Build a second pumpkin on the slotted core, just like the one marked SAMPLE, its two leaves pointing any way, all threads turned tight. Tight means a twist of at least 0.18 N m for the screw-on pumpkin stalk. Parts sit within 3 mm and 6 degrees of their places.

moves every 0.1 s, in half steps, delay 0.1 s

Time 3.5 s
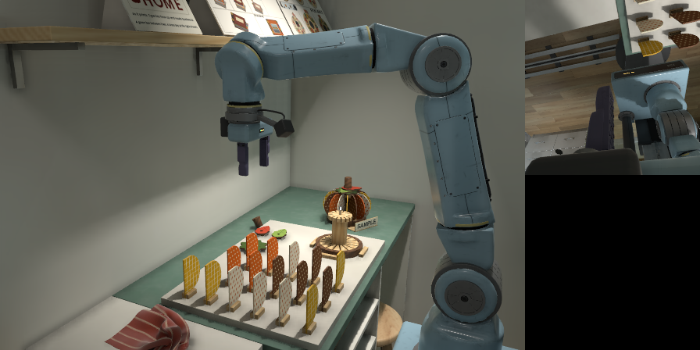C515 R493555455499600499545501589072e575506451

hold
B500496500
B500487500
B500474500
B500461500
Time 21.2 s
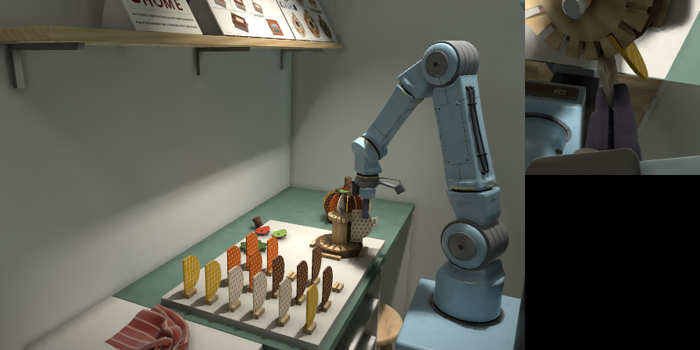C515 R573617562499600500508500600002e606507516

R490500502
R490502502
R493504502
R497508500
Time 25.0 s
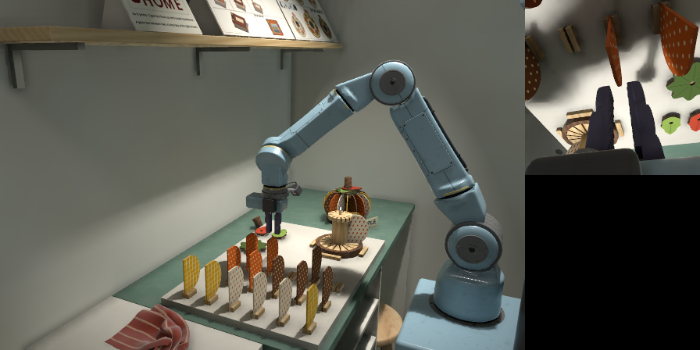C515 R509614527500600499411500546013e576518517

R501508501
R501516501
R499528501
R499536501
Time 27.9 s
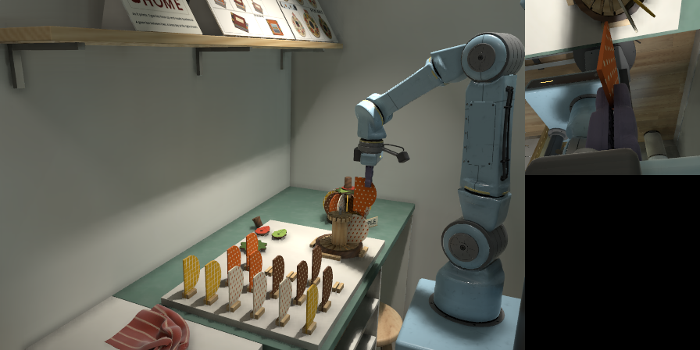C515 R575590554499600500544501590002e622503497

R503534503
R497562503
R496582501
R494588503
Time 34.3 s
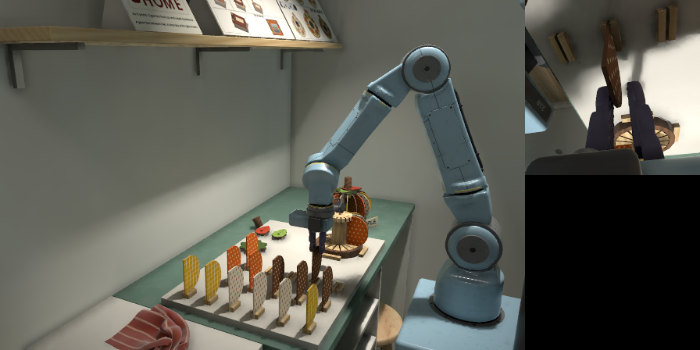C515 R536622514500600500411500545006e590510509

hold
R500498500
R500484500500502500500
R500470500500510500500
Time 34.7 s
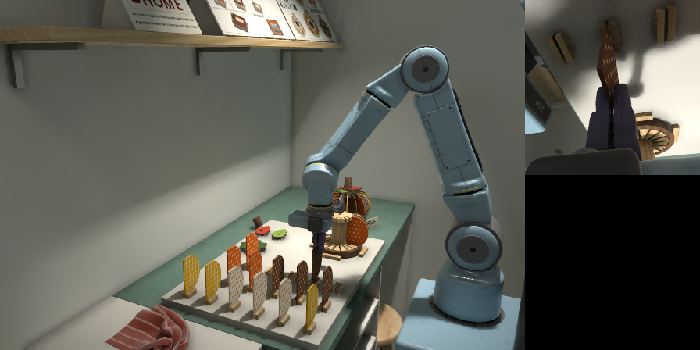C515 R536622514500600500411500546002e591510508

R501462501500528500500
R507462507499552501500
R522476521500578500500
R539492537500598500500
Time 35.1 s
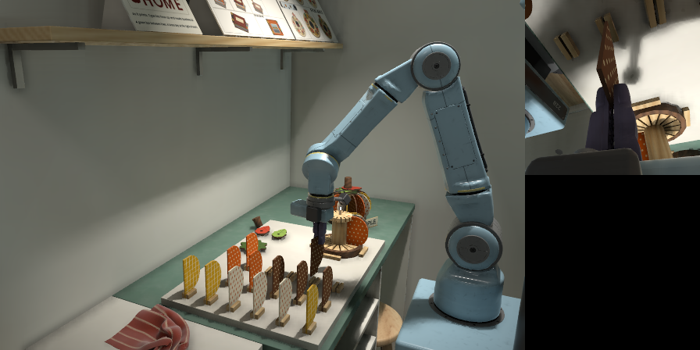C515 R537614515499600500428500569002e597507505

R559500557500608500500
R579500573500614500500
R588500587500614500500
R591500593500614500500
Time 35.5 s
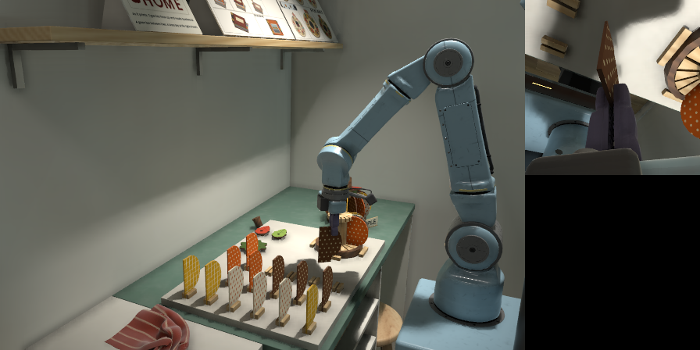C515 R551614529499600499502501600002e605505505

R581502586501604499500
R564504570501586499500
R545510549500562500500
R527516532500538500500
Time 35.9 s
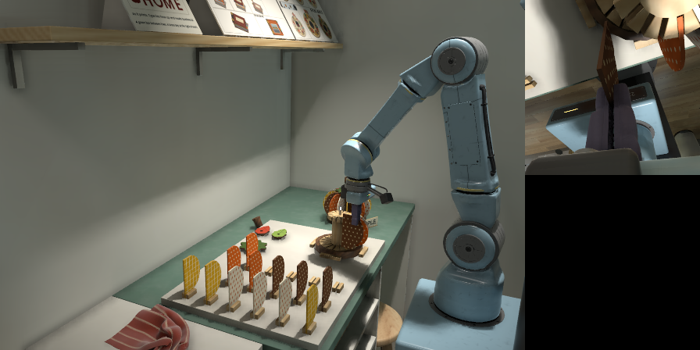C515 R566615546499600500568501574002e608505507

R512512514501516499500
R503504506501504499500
R500500500
hold
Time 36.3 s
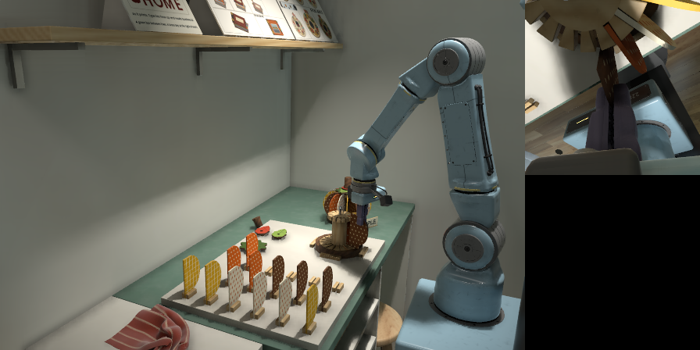C515 R569616549499600501576500565002e607505509

hold
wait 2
R499500499
hold
hold
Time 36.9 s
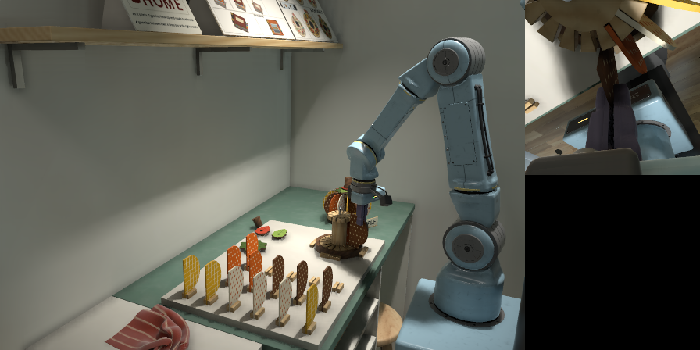C515 R569617549499600501576500565002e607505509

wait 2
R499500501499500501500
R497500503
R496500507
R495500509
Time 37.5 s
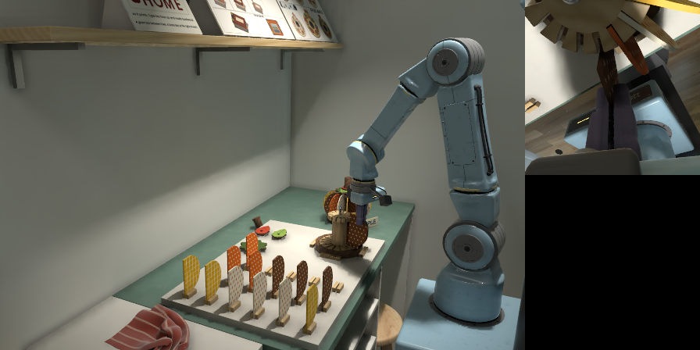C515 R568617550498600500576501565002e607506509

R495500509
R499500501500500500500
hold
hold
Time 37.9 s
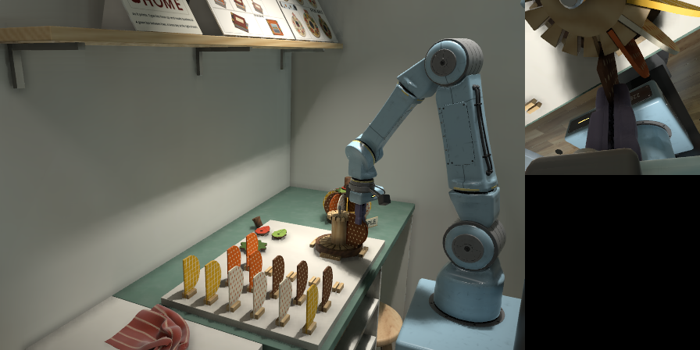C515 R568617550499600499576501565002e607506510

R500500500
hold
hold
hold
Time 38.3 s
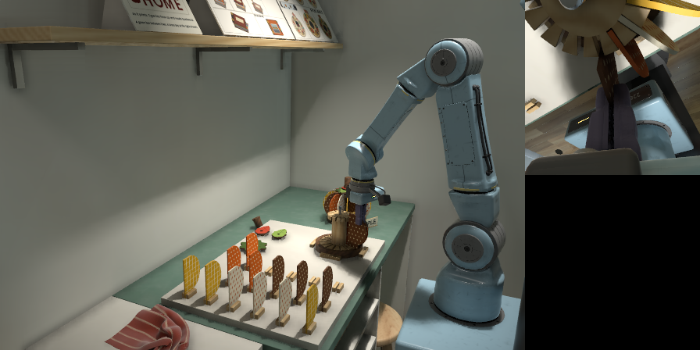C515 R568617550499600499576501565002e607506509

R501500499
R501500496
hold
R501500499
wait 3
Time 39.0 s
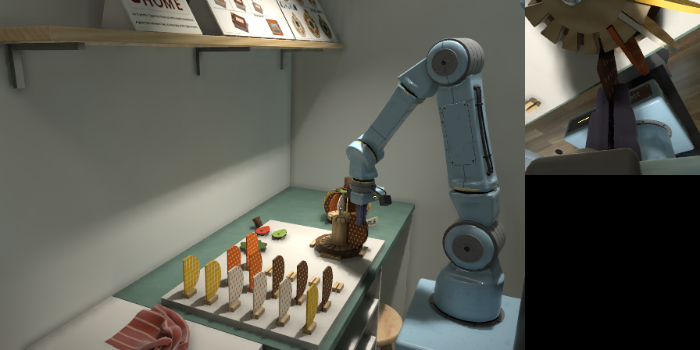C515 R568617549499600499576501565002e607506509

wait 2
R497500503
R494500506
R495500509
R493500510
R492502511
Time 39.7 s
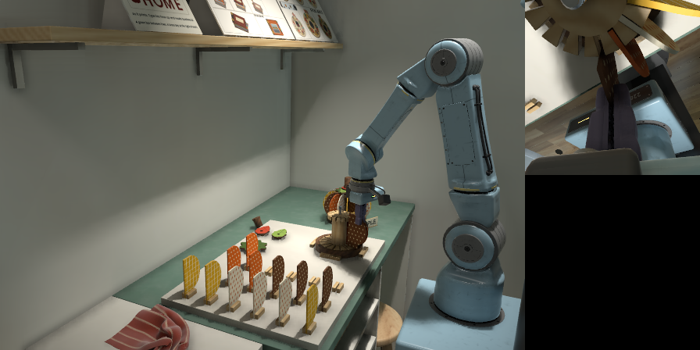C515 R568616550499600499576501565002e606506510

R500502500
hold
hold
hold
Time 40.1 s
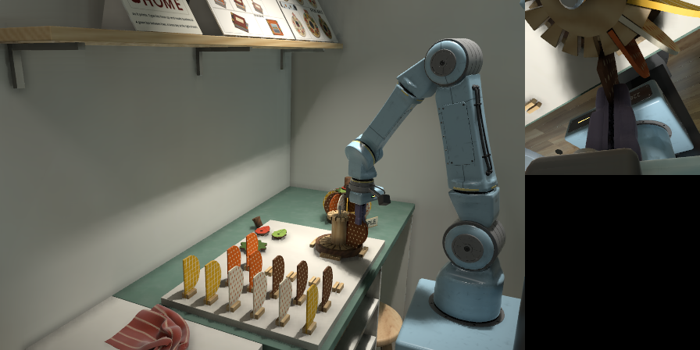C515 R568617550499600499576501565002e606506510

hold
hold
R501500499
R503500497
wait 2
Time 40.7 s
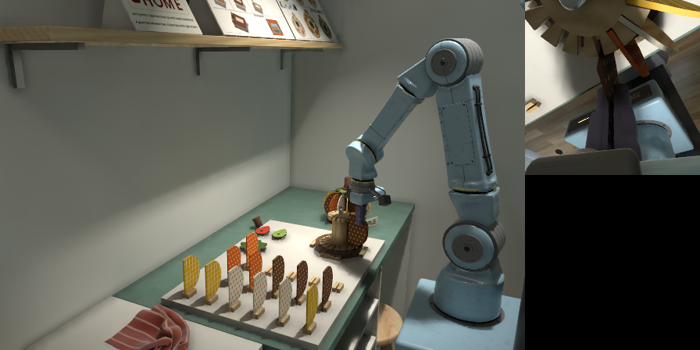C515 R568617550499600500576501565002e607506509

hold
R501500499
hold
hold
R497500503
